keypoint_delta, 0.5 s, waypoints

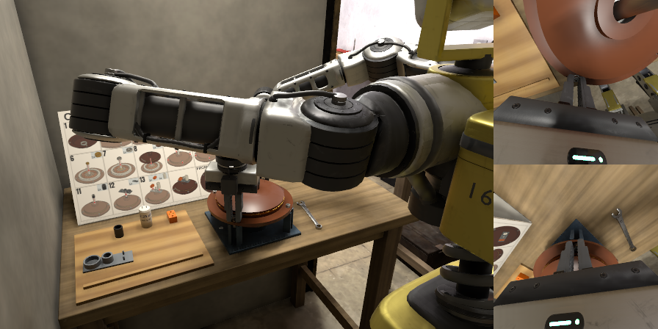R 41 451 888, 0 100 0, 99 0 -16, 9. L -33 453 696, 0 100 0, 99 0 -17, 9. Base. Camera 542, 0 42 91, 100 1 0

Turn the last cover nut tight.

R502500499503500518496500483 L498500501496500482503500517 B500500500
